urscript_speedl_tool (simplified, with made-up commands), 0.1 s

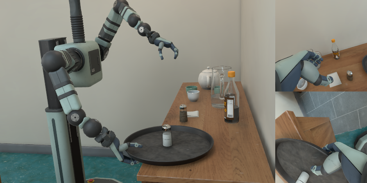R -30 492 1048, 99 9 7, -9 100 -1, 41, tips 12 12 104, 18 66 105, 3 66 105, -11 66 102. L 141 194 1500, 8 86 -50, -100 7 -5, 54, tips 12 -6 104, 18 -72 105, 3 -73 105, -11 -73 102. Camera 1295, -2 23 97, 100 8 0

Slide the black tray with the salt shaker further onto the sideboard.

right: speedl(in_tool([-0.009, -0.002, -0.011, -0.13, 0.00, 0.02]), a=5)
right: rq_move(126)
right: set_thumb([0.000, 0.000, 0.000])
right: set_index([0.000, 0.000, 0.000])
right: set_middle([0.000, 0.000, 0.000])
right: set_ring([0.000, 0.000, 0.000])
left: speedl(in_tool([0.000, 0.000, 0.000, 0.00, 0.00, 0.00]), a=5)
left: rq_move(83)
left: set_thumb([0.000, 0.000, 0.000])
left: set_index([0.000, 0.000, 0.000])
left: set_middle([0.000, 0.000, 0.000])
left: set_ring([0.000, 0.000, 0.000])
